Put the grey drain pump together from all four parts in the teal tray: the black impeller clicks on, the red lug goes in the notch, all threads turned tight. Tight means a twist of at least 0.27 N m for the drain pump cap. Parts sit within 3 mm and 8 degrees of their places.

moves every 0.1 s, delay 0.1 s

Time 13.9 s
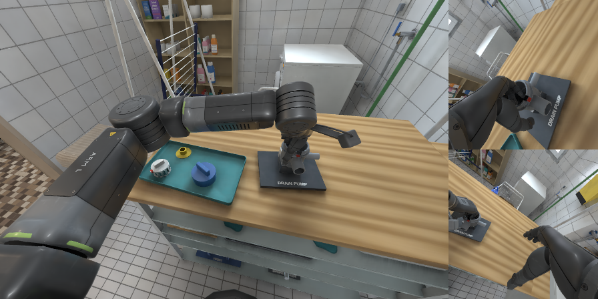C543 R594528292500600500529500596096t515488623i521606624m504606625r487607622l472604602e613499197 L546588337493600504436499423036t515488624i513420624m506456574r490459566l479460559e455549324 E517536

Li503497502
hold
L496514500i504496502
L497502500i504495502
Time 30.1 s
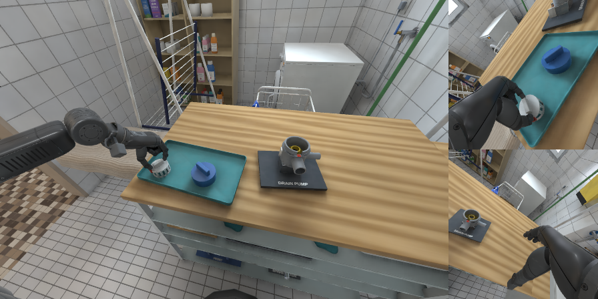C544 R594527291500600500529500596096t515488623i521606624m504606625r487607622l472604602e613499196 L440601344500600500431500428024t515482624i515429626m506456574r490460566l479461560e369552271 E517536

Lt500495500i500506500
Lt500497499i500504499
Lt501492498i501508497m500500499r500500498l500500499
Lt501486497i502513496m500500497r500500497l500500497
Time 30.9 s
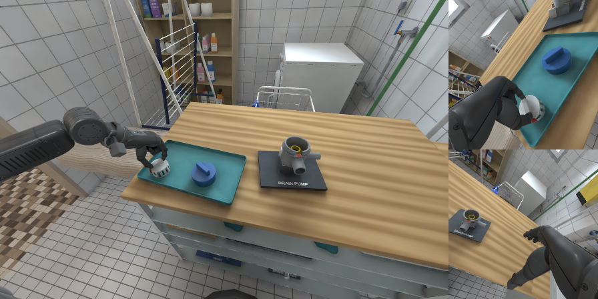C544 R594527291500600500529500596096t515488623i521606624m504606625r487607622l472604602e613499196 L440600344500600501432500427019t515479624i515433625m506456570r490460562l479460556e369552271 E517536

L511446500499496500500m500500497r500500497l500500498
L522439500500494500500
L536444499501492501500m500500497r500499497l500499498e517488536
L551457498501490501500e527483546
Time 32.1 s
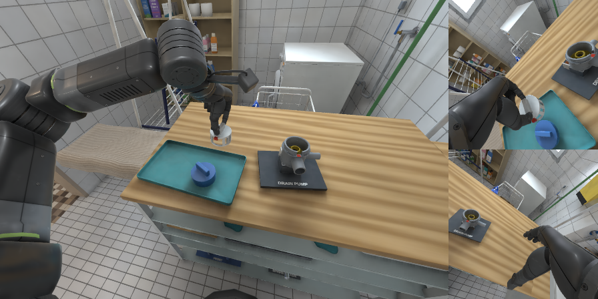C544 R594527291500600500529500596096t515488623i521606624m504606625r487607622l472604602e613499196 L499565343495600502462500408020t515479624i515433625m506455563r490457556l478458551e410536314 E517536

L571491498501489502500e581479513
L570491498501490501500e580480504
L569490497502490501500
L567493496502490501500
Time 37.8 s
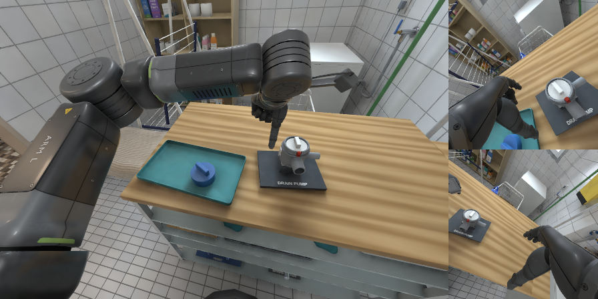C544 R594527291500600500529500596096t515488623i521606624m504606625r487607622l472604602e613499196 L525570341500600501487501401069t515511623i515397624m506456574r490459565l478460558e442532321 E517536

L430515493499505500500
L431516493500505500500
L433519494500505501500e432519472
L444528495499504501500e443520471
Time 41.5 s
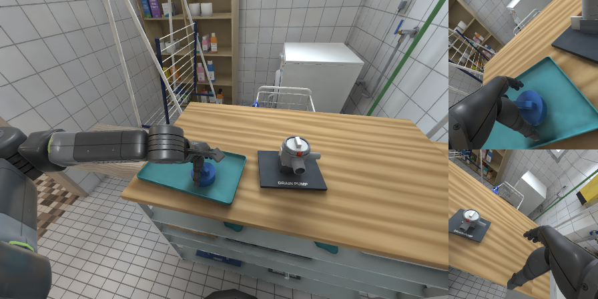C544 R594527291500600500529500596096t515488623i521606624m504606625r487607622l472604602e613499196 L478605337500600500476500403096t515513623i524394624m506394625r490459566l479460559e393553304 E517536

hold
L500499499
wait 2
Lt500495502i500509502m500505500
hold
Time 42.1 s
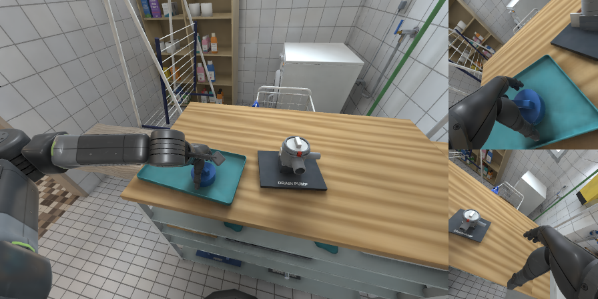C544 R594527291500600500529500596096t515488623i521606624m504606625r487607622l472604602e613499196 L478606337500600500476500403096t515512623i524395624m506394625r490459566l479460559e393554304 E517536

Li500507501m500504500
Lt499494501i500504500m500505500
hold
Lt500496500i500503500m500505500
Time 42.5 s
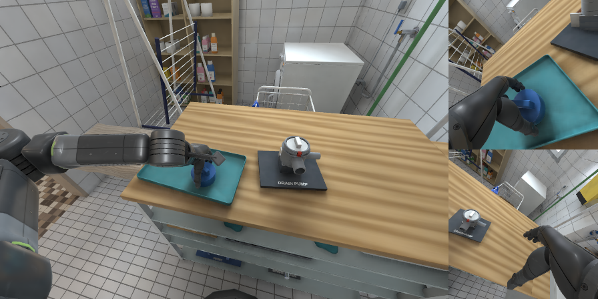C544 R594527291500600500529500596096t515488623i521606624m504606625r487607622l472604602e613499196 L478606337500600500475500403087t515505625i524405626m506401625r490459566l479460559e393554304 E517536

Lt500497500i500503500m500505500
Li500503500m500505500
Lt500497500i500503500m500505500
Lt500502500i500498500m500505500
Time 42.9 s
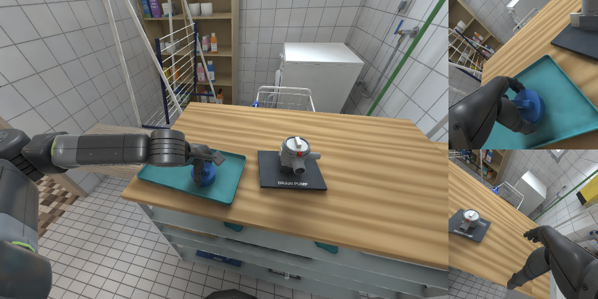C544 R594527291500600500529500596096t515488623i521606624m504606625r487607622l472604602e613499196 L478606337500600500475500403079t515502625i524408626m506407625r490459566l479460559e393554304 E517536

Lm500505500
Lt500494501i500502500m500502500
Lt500484501i500507500m500503499r500500497l500500498
Lt501478501i499509500m500506499
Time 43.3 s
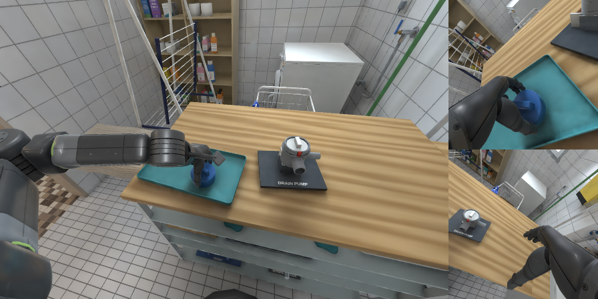C544 R594527291500600500529500596096t515488623i521606624m504606625r487607622l472604602e613499196 L478606337500600500475500403078t515502625i524408626m506409625r490459566l479460559e393554304 E517536

Lt501483500m500508499r500500497l501500497
Li499509500m500510499r500500497
Lt500485500l501499498
Lt500484501r500500497l500500498
hold
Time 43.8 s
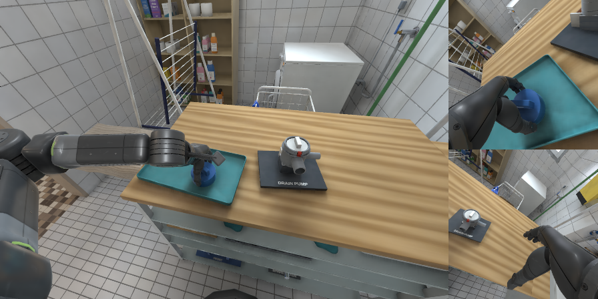C544 R594527291500600500529500596096t515488623i521606624m504606625r487607622l472604602e613499196 L478606337500600500475500403076t515500625i523409625m506409625r490459561l479460555e393554304 E517536

L500498500i500507501m500508500r500499497l500500498
L501486500500499500500
L503471500e504485503
L509452500501498500500i499508500r500499498l500499498
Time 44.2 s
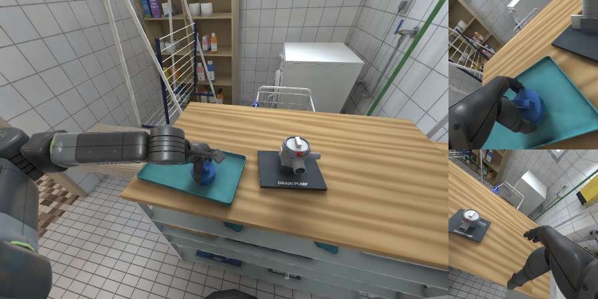C544 R594527291500600500529500596096t515488623i521606624m504606625r487607622l472604602e613499196 L479603337500600500476500403076t515500625i524409626m506409625r490459558l479460553e393553304 E517536

L515440500501497500500
L530438501500496500500
L544447503499495500500r499499499l500499499e549467526
L558462504500494500500
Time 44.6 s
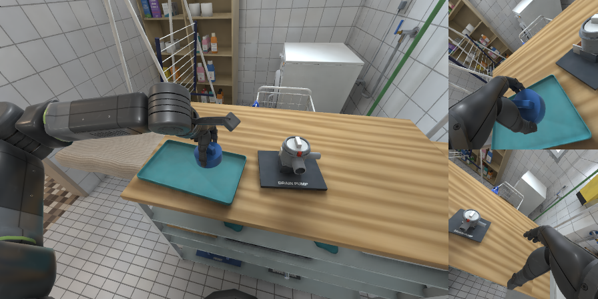C544 R594527291500600500529500596096t515488623i521606624m504606625r487607622l472604602e613499196 L487581337500600500480500402076t515500625i524409625m506409625r490458556l478459551e400544309 E517536

L566474505500494500500
L570484504500494500500
L570486505500493500500
L571486505501493500500e577484504
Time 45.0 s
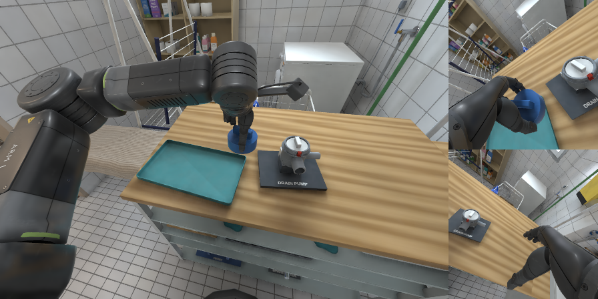C544 R594527291500600500529500596096t515488623i521606624m504606625r487607622l472604602e613499196 L513571339500600499489499401076t515500625i524409625m506409625r490457556l478458551e427534319 E517536

L570486505501493500500
L568490504501493500500
L564495504501494499500
L544509503501495499500
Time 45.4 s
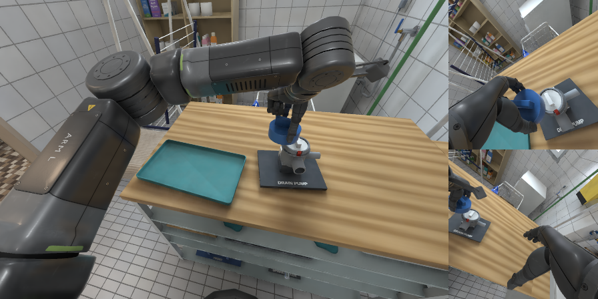C544 R594527291500600500529500596096t515488623i521606624m504606625r487607622l472604602e612499196 L541567341499600499499499400076t515500625i524409625m506409625r490457556l478458551e458529319 E517536

L523520502501497499500
L506519501
Le501502500
L498500500
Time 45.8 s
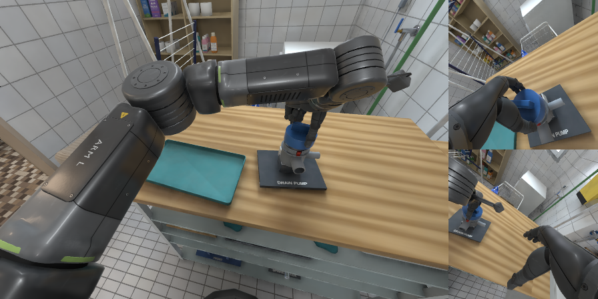C544 R594527291500600500529500596096t515488623i521606624m504606625r487607622l472604602e612498196 L550573342499600500503500400076t515500625i524409625m506409625r490457556l478458551e471532316 E517536

hold
hold
hold
hold
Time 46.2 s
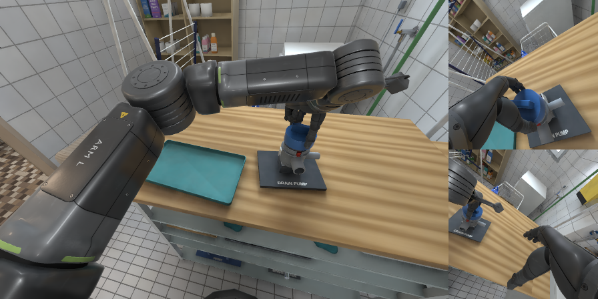C544 R594528291500600500529500596096t515488623i521606624m504606625r487607622l472604602e612499196 L550573342500600500503500400076t515500625i524409625m506409625r490457556l478458551e471532317 E517536

hold
L498499499t499484500
hold
L498499499
hold
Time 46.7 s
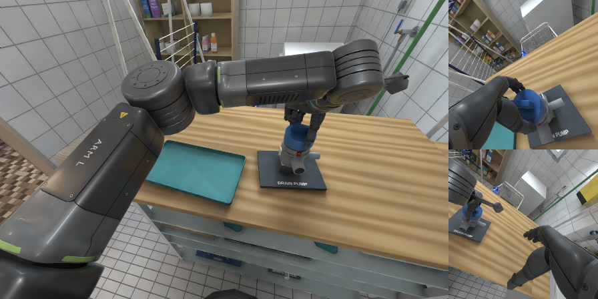C544 R594527291500600500529500596096t515488623i521606624m504606625r487607622l472604602e612499196 L550574342500600500503500400076t515500625i524409625m506409625r490457556l478458551e471532317 E517536

hold
L498503499
L498507499
L498510499
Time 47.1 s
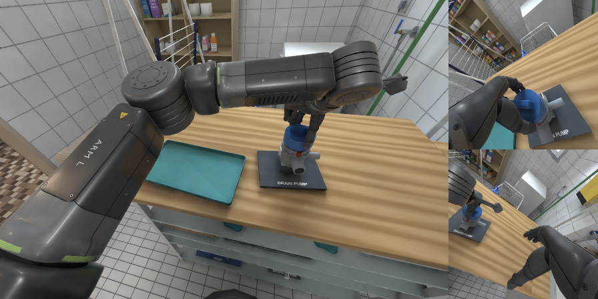C544 R594527291500600500529500596096t515488623i521606624m504606625r487607622l472604602e612499196 L550575342500600500503500400076t514500625i524409625m506409625r490457556l478458551e471532317 E517536

L498509499500501500500
L498505499500507500500
L499501499500516500500t501484501
L499500499499529500500
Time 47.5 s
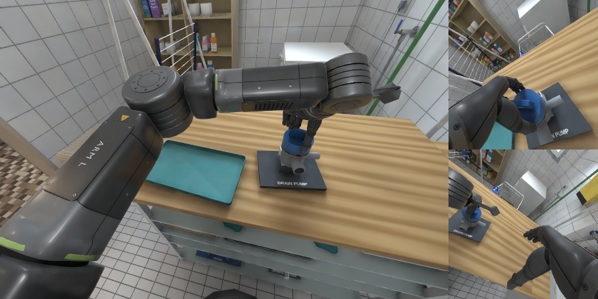C544 R594527291500600500529500596096t515488623i521606624m504606625r487607622l472604602e612499196 L550578342500600500497500400076t515500625i524409625m506409625r490457556l478458551e470534318 E517536

L499500499499539499500e467508510
L498501499500545499500
L498500499500545500500
L499500499500543500500e476513505
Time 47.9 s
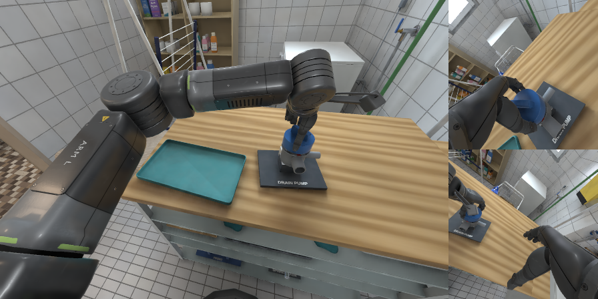C544 R594527291500600500529500596096t515488623i521606624m504606625r487607622l472604602e613498196 L550577342500600500446500416076t516500625i524409625m506409625r490457556l478458551e459537321 E517536

L499501499500541500500
L498500499500535499500
L498500499499528500500
L498500499499517500500
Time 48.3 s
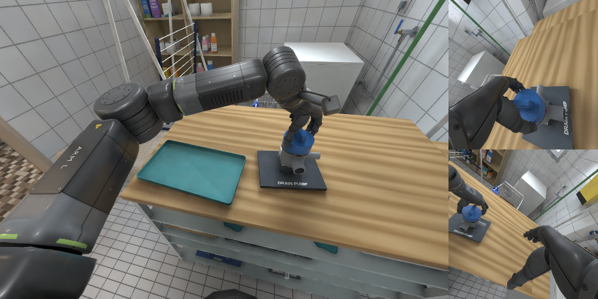C544 R594527291500600500529500596096t515488623i521606624m504606625r487607622l472604602e613499196 L550578342500600501411501454076t516499625i524409625m506409625r490457556l478458551e451542323 E517536

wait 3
Lt499492501i500504501m501505500
L499499499t501500500i500501500m500501500
Lt500501500i500499500m500499500
L499497499t500502500i500499500m500499500
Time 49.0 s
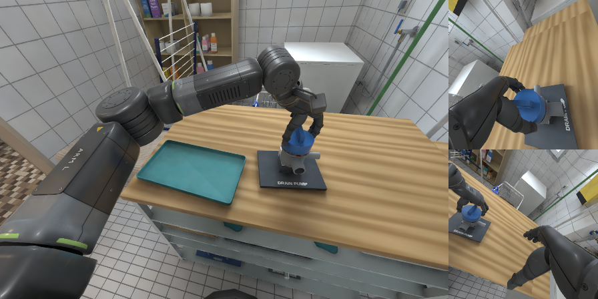C544 R594527291500600500529500596096t515488623i521606624m504606625r487607622l472604602e613499196 L550578342500600500407500463078t516501625i524408625m506408625r490457556l478458551e451544323 E517536

L498494500t500502500i500498500m500498500
L498491502t500502500i500497500m500497500
L501489515t500508499i499494501m500490500r500501504l500501503
L504489528t500508499i500491500m500489500r500501503
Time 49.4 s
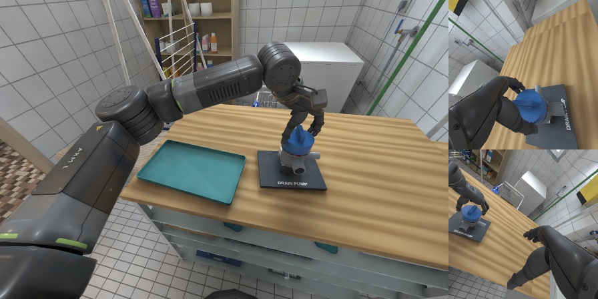C544 R594527291500600500529500596096t515488623i521606624m504606625r487607622l472604602e613499196 L550576343500600500407500463084t516504625i524404625m506404625r490457556l478458551e451544323 E517536

L508492534i500493499r500502506l501502506
L512496528r500501504l501501503
L516499511l501502503e522496496
L519499494r500500502l501501503
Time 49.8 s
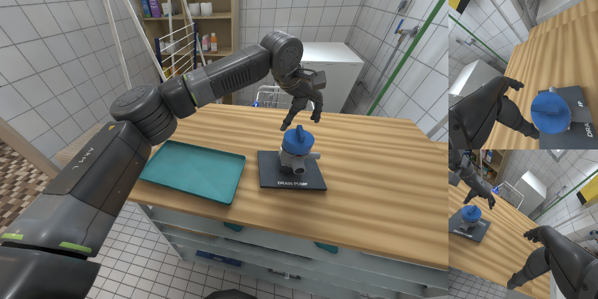C544 R594527291500600500529500596096t515488623i521606624m504606625r487607622l472604602e613499196 L554573355500600499407500463096t516511624i524396625m506395625r490459562l478460556e458543322 E517536

L520498493501498500500r500500502
L519499501501495500500t499500500r500500502
L519500504500493500500r500500502l500500501
L520500499500493499500t500497501
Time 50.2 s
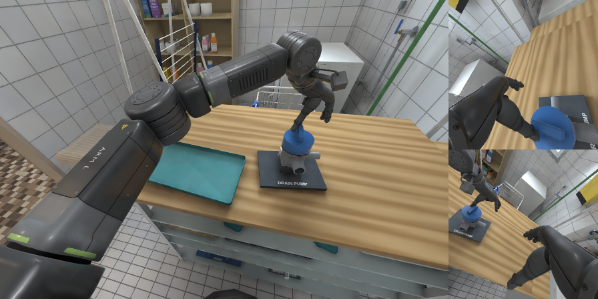C544 R594527291500600500529500596096t515488623i521606624m504606625r487607622l472604602e613499196 L562574354499600500409499459096t515514622i524396625m506395625r490459565l479461559e467542320 E517536

L517500491500494499500t501495502
L512499485501494499500
L504499480501493500500t504495502
L496499479500493500500
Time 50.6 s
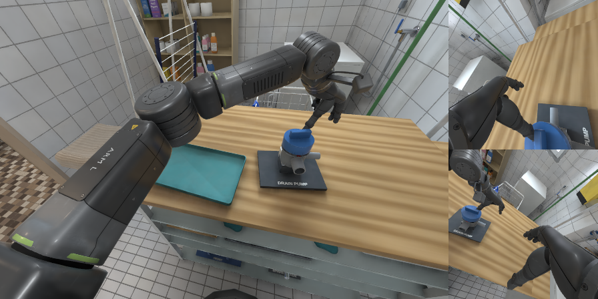C544 R594527291500600500529500596096t515488623i521606624m504606625r487607622l472604602e613499195 L568574352500600500412500453096t511512623i524395625m506395625r490460565l479461559e472541318 E517536

L488499481500493500500t508500501e485494504
L481499486500493499500t508503500e478492505
L476499494500493500500t506506499e477495505
L474499501499493500500t504508498e479498505
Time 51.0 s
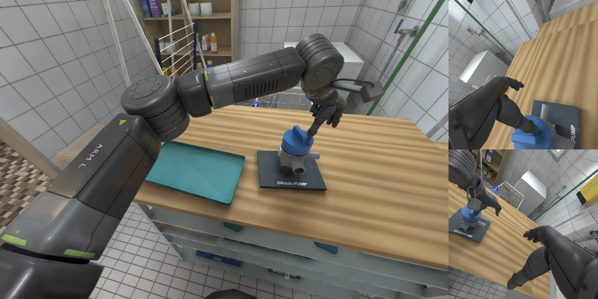C544 R594527291500600500529500596096t515488623i521606624m504606625r487607622l472604602e612499196 L564574345500600500417501444093t517504626i524395625m506395625r490460565l479461559e466538319 E517536

L476500510499493500500t500509497
L480499517500494500500t497509497
L486500522500494501500t494508497
L493500525500494501500t492506498
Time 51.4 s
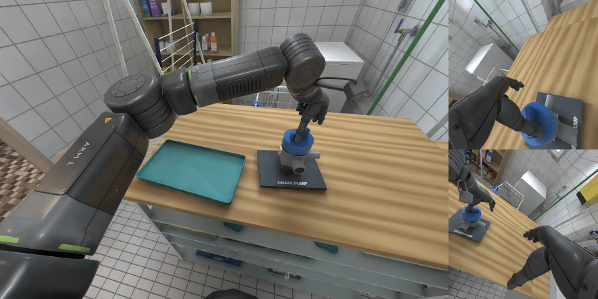C544 R594527291500600500529500596096t515488623i521606624m504606625r487607622l472604602e612498196 L556574349500600500423500437096t524512623i524395625m506395625r490460565l479461559e459538321 E517536

L502500524500494500500t491502499
L509499521500494500500t491498501
L515500514501494500500t492494502
L519500507501494500500t495492503
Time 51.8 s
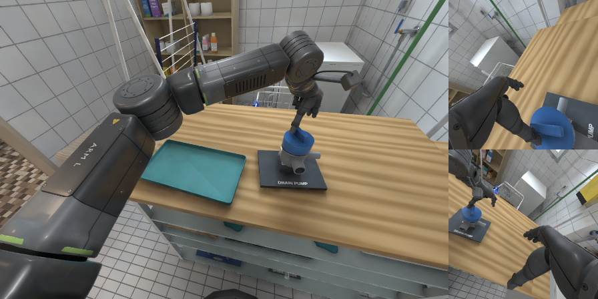C544 R594527291500600500529500596096t515488623i521606624m504606625r487607622l472604602e613498196 L557574357500600499429499430096t515520620i524395625m506395625r490460565l479461559e463538320 E517536

L519500497501494499500t497490503
L516499489500494499500t500489504
L510499483500493499500t503491503
L504499479500493500500t506493503e502492497
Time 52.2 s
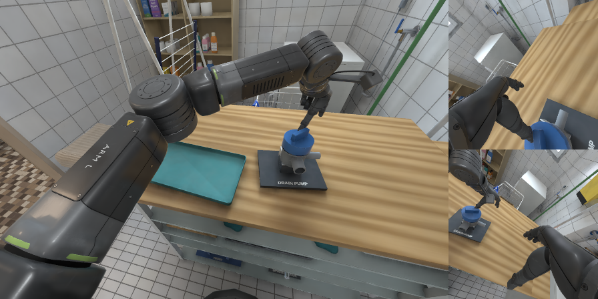C544 R594527291500600500529500596096t515488623i521606624m504606625r487607622l472604602e613499196 L563574357500600500434500425096t507513622i524395625m506395625r490460565l479461559e471538318 E517536

L495499478500494500500t509498502
L487499480500494500500t511503500
L480499486500493500500t509506499
L475500493500493500500t506510497
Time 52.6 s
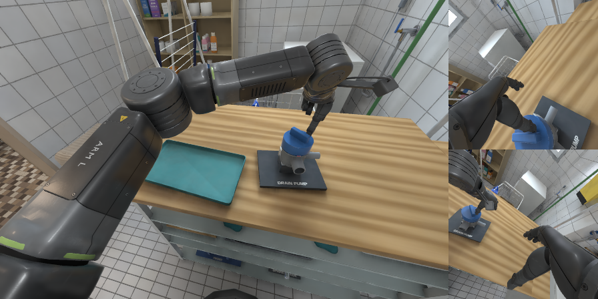C544 R594527291500600500529500596096t515488623i521606624m504606625r487607622l472604602e612499195 L561574349500600500442500419089t515499626i524395625m506395625r490460565l479461559e469535318 E517536

L474500502500493500500t502513496
L475500507500494500500t498512496
L479500498t495509497
L482500486t493505498
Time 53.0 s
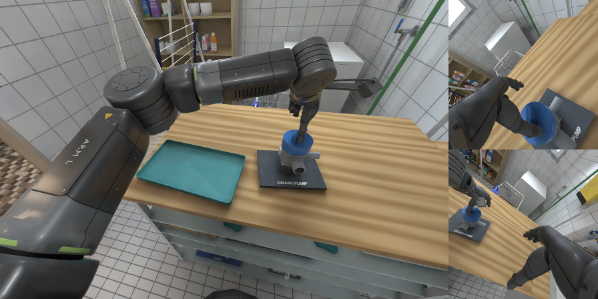C544 R594527291500600500529500596096t515488623i521606624m504606625r487607622l472604602e612498196 L554575350500600500449500414096t524510623i524395625m506395625r490460565l479461559e461534320 E517536

L490501479500500500500t494500500e491494500
L497503480t497498502e498495499
L501508486t498497502
L500512494
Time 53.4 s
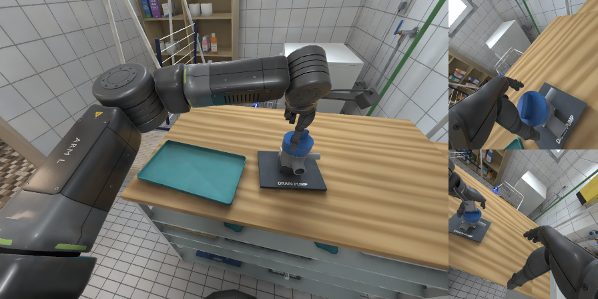C544 R594527291500600500529500596096t515488623i521606624m504606625r487607622l472604602e613499196 L550576344500600500450500413096t516513622i524395625m506395625r490460566l479461559e457533320 E517536

L499509499
hold
hold
hold
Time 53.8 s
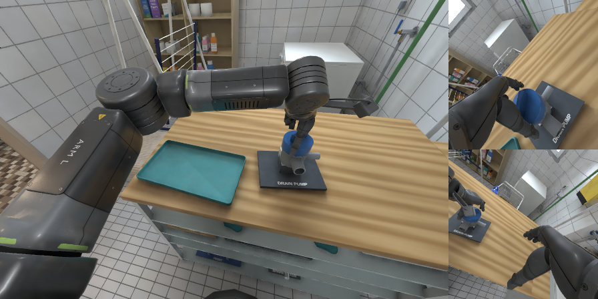C544 R594528291500600500529500596096t515488623i521606624m504606625r487607622l472604602e613499196 L550580342500600500450500414096t515511623i524395625m506395625r490460566l479461559e457535321 E517536

hold
hold
Lt500494501i500503501m500503500
Lt500491501i500505501m500505500
Lm500505500
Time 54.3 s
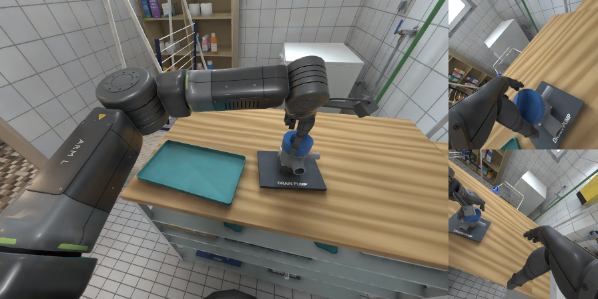C544 R594528291500600500529500596096t515488623i521606624m504606625r487607622l472604602e613499196 L550580342500600500450500414096t515509624i524396625m506395625r490460566l479461559e457535321 E517536

Lt500495500i500503500m501505500
Lt500495500i500503499m501505500
Lt500495500i500503500m500505500
Lt500499500i500504500m500505500
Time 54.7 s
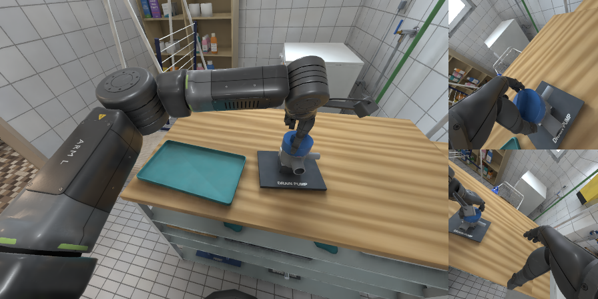C544 R594528291500600500529500596096t515488623i521606624m504606625r487607622l472604602e613499196 L550580342500600500450500414083t515501624i523403626m507402625r490460566l479461559e457535321 E517536

Li500505500m500505500
Lm500505500
Lt500497500i500499500m500501500
Lt500483501i500504501m500506500r500500499l500499499
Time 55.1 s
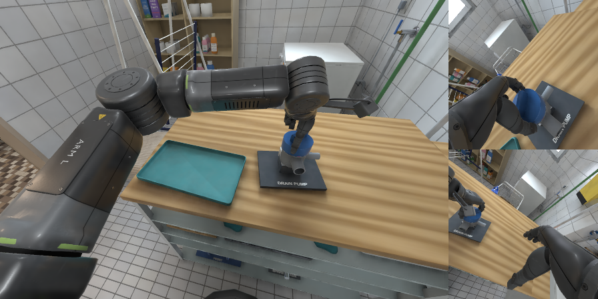C544 R594528291500600500529500596096t515488623i521606624m504606625r487607622l472604602e613499196 L550580342500600500450500414079t515501624i524407625m506407625r490460566l479461559e457535321 E517536

Lt501469499i499512501m500512499r500500497l501500497
L499499500500503500500t502460496i499518501m499518498l501500497
L500499501500518500500i499518500r500500497l501499497
L500499501499535500500i499518500m500519498r500500497l501499497
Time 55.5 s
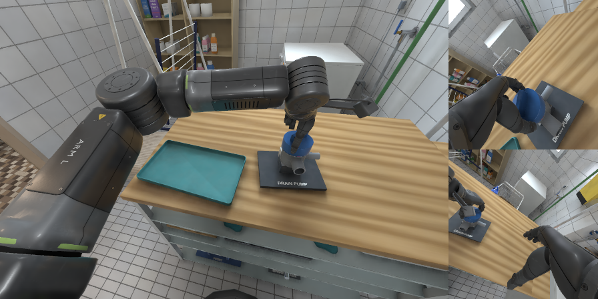C544 R594528291500600500529500596096t515488623i521606624m504606625r487607622l472604602e613499196 L550580342500600500449500414075t515498625i524408626m506408625r490460563l479461557e457535321 E517536

L499499501499544500500t502461495
L499499501500545500500r500499497l500500498
L500499500500542499500
L500499500500540499500r500499497l500500498e503516502
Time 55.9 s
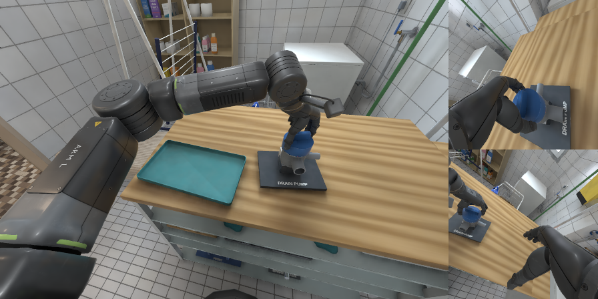C544 R594528291500600500529500596096t515488623i521606624m504606625r487607622l472604602e613499196 L550580342499600499413499451075t516498625i524408626m506409625r490459560l479460554e451542323 E517536

L500499499500537499500
L500499499500533500500t497461495r500499498l500499498
L500499498500522499500
L500499498500510499500t492461495r499499499l500499499
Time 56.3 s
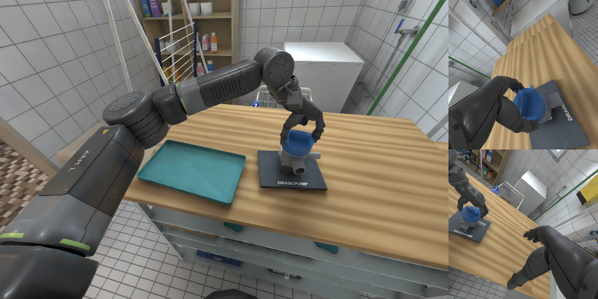C544 R594527291500600500529500596096t515488623i521606624m504606625r487607622l472604602e613499196 L550579343499600500400499498074t521498625i523408626m505409625r490458557l479460552e454547323 E517536

hold
Lt491461494l500499500
hold
L499499498500505500500
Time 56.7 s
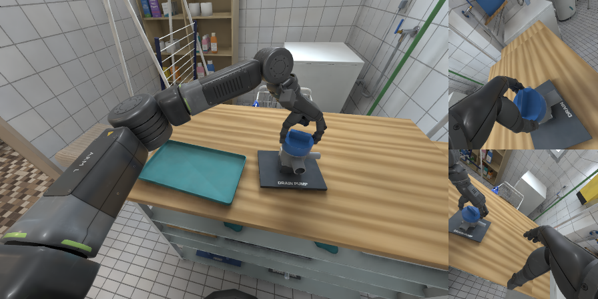C544 R594527291500600500529500596096t515488623i521606624m504606625r487607622l472604602e613499196 L550579343500600500400500506074t520498625i523408626m505409625r489457556l478459551e455548323 E517536

L499499498500510500500t491461494i501518500m502517498
L500499499500512500500
L500499498t488461494
Lt484461494
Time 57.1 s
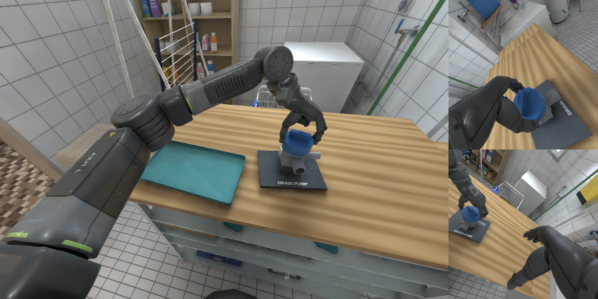C544 R594527291500600500529500596096t515488623i521606624m504606625r487607622l472604602e613499195 L550579343499600500401499513074t523498625i522408626m504410625r489457556l478458551e456549323 E517536

L499499497
Lt482461493m503516497
Lt491470497i501514500m503512498
L499499497500500500500t494490501i501505501m501504500
L499499497500497500500t500501500i500499500m500499500
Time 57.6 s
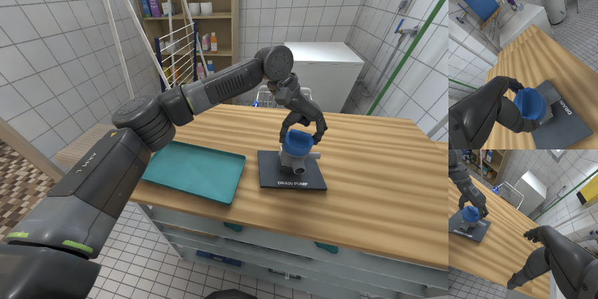C544 R594527291500600500529500596096t515488623i521606624m504606625r487607622l472604602e613499195 L550579343500600500401500514074t523498625i522408626m504410625r489457556l478458551e456549323 E517536

L499499497500494500500t500501500i500499500m500499500
L499497498500493499500t501501500i500498500m500498500e495495500
L499488499500494500500t502501500i500497500m500498500
L499477500500495500500t500505500i500494500m500493500r500501501l500501501
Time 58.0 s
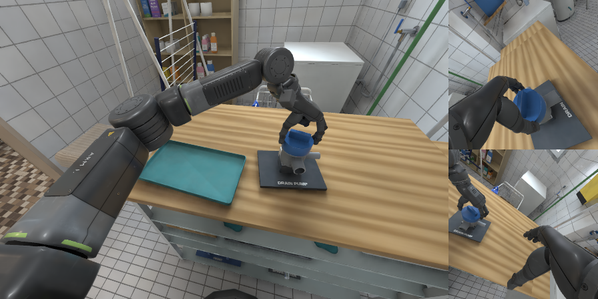C544 R594527291500600500529500596096t515488623i521606624m504606625r487607622l472604602e613499195 L550579342500600500400500505079t522501624i522406626m504408625r489457556l478458551e454548323 E517536

L499467500500496500500t496510499i500493500m501488500r501503503l500500503
L498461499500495500500t494510499i501492499m502488500r500502506l500501504
L496457494500494500500t495505499m502493500r500501504l502503504
L494459488500491500500t497501499r500500503l501502504e495473496
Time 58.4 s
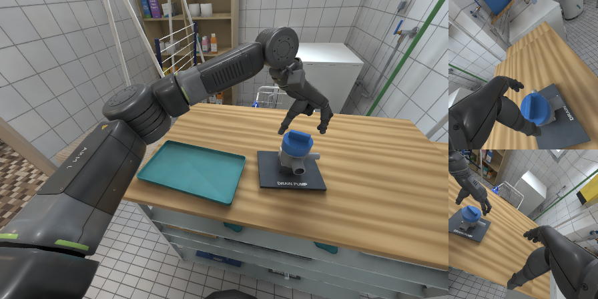C544 R594528291500600500529500596096t515488623i521606624m504606625r487607622l472604602e613499196 L550568343500600500400500499096t519511624i523397625m505396626r490460559l478459554e455542322 E517536

L491460481500488500500t498500500r500500502l501501504e488471495
L488464476500486500500r500500502
L489471477500487500500r500500502
L491478481500490500500r500500502l500500501
